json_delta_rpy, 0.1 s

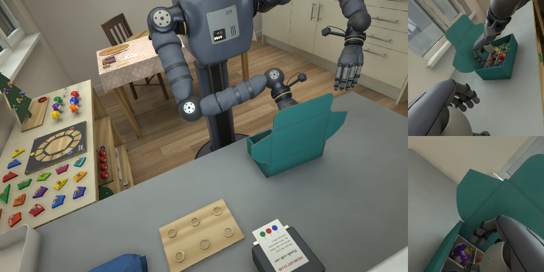R 527 69 839, 28 -1 -96, 96 -2 28, 33, tips 15 23 124, 24 70 125, 6 73 125, -10 41 65, -21 40 59. L 425 313 905, 11 -14 -98, -63 76 -17, 50, tips 15 -14 124, 22 -80 125, 4 -79 125, -13 -80 121, -28 -82 109. Base. Camera 997 -373 1410, -74 17 -65, 36 92 -17

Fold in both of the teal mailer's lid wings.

{"right": {"position": {"x": -6.7, "y": -12.0, "z": 17.9}, "rotation": {"roll": 1.1, "pitch": 0.2, "yaw": -0.5}, "grip": 0.34, "middle": {"middle_x": -0.3, "middle_y": -1.2, "middle_z": 0.0}}}
